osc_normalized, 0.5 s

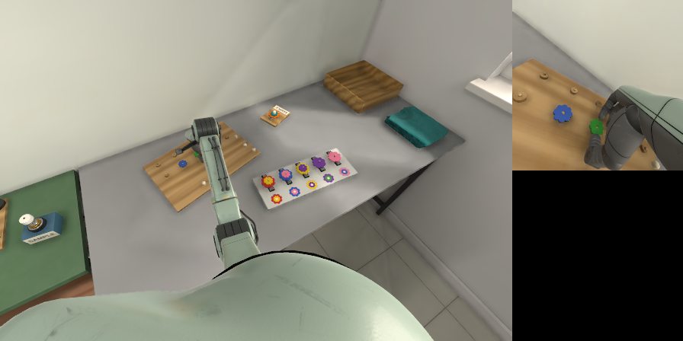R 557 493 16, 0 0 -100, 58 82 0, 20, tips 22 29 129, 23 84 130, 8 53 89, -13 49 80. Base. Head 24 54. Camera 97 30 740, 54 24 -81, 41 -91 0

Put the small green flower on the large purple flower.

[0.000, 0.000, 0.000, 0.000, 0.000, 0.000, 0.81, 0.000, 0.031, 0.000, 0.011, -0.055, 0.001, 0.000, 0.000, 0.000, 0.000, 0.000, 0.000, 0.000, 0.000, 0.000, 0.000, 0.000]
